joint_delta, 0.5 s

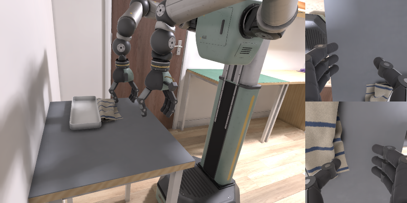R joints 98 9 -116 81 -68 16 -18, 543 -39 69, -8 1 -100, -100 -1 8, 55, tips 0 -37 145, 23 36 147, 0 36 147, -23 36 147. L joints 109 40 -120 110 -69 8 -23, 500 220 116, 0 0 -100, 100 1 0, 63, tips 0 41 145, 23 -39 147, 0 -39 147, -23 -40 147. Torso joints 711. Base. Camera 759 750 380, -39 -85 -36, -92 38 9

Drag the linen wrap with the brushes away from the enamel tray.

R500501500501500500500501t500500500i500500500m500500500r500500500 L500499501500500500501501t500500500i500500500m500500500r500500500 B500487500
